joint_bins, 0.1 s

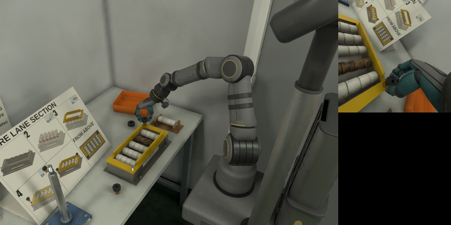R joints 60 27 44 106 17 29 -62, 511 -97 852, -1 0 -100, 91 42 -1, 22, tips 12 22 104, 20 56 105, 5 56 105. Torso joints 447. Base. Camera -45 705 1582, 39 -72 -58, -87 -49 3

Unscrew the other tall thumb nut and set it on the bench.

121 144 129 106 115 158 106 20 128 127 129 128 129 129 128 129 128 128 128 128 128
